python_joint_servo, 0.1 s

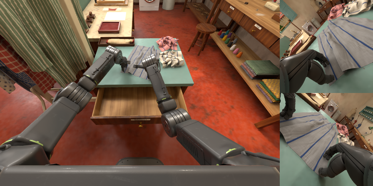R joints 39 -12 -15 69 -20 -80 35, 645 -64 815, -1 0 -100, 95 -30 -1, 31, tips 12 17 104, 20 61 106, 5 61 105, -8 34 56, -18 33 50. L joints 59 10 -46 48 32 -58 16, 712 109 817, -1 1 -100, -98 18 1, 31, tips 13 -17 104, 20 -61 105, 5 -61 105, -8 -34 56, -18 -33 50. Torso joints 680. Base. Head 0 54. Camera 127 1 1340, 58 0 -82, 0 -100 0
right.servo_j([0.676, -0.203, -0.264, 1.213, -0.357, -1.390, 0.607])
right.gripper.move(0.031)
right.move_thumb(0.012, 0.017, 0.104)
right.move_index(0.020, 0.061, 0.106)
right.move_middle(0.005, 0.061, 0.105)
right.move_ring(-0.008, 0.034, 0.056)
right.move_little(-0.018, 0.033, 0.050)
left.servo_j([1.030, 0.168, -0.797, 0.840, 0.566, -1.014, 0.287])
left.gripper.move(0.031)
left.move_thumb(0.013, -0.017, 0.104)
left.move_index(0.020, -0.061, 0.105)
left.move_middle(0.005, -0.061, 0.105)
left.move_ring(-0.008, -0.034, 0.056)
left.move_little(-0.018, -0.033, 0.050)
torso.move(0.680)
base.move(0.000, 0.000, 0.000)
head.move(0.000, 0.950)

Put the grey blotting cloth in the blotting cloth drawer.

right.servo_j([0.676, -0.203, -0.264, 1.209, -0.358, -1.386, 0.609])
right.move_thumb(0.013, 0.018, 0.105)
right.move_ring(-0.009, 0.034, 0.055)
left.servo_j([1.028, 0.166, -0.798, 0.838, 0.564, -1.010, 0.288])
left.move_thumb(0.013, -0.018, 0.105)
left.move_little(-0.018, -0.033, 0.049)
head.move(0.002, 0.950)
